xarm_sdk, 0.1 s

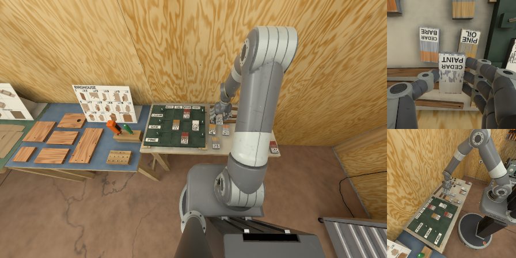R 547 -26 99, 0 0 -100, 5 100 0, 45, tips 0 -35 175, 30 33 178, 0 33 178, -30 33 178. Base. Camera 6 157 878, 50 1 -87, 1 -100 0
arm.set_servo_cartesian([547.4, -26.1, 98.9, 179.8, 0.1, 177.3])
arm.set_gripper_position(251)
arm.move_thumb(0.0, -35.1, 175.5)
arm.move_index(30.3, 33.2, 178.1)
arm.move_middle(0.0, 33.2, 177.9)
arm.move_ring(-30.3, 33.2, 178.1)
base.move(0.0, 0.0, 0.0)

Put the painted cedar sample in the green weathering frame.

arm.set_servo_cartesian([570.9, 20.2, 98.8, 179.8, 0.1, 177.8])
arm.set_gripper_position(167)
arm.move_thumb(0.0, -23.1, 172.5)
arm.move_index(30.3, 26.1, 176.9)
arm.move_middle(0.0, 26.1, 176.0)
arm.move_ring(-30.3, 26.1, 176.8)
